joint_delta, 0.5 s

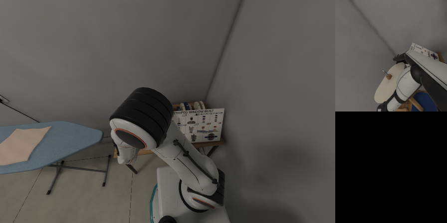R joints -61 28 134 -117 105 -152, 500 205 344, 98 6 -19, 8 -99 11, 136, tips 20 -25 168, 32 170 167, 5 163 172, -22 182 158, -46 155 141. Torso joints 578. Base. Camera 17 148 920, 64 -8 -76, -13 -99 0

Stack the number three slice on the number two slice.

R502715422498480643500t499509504i500501500m501489502l499502498 B500500500
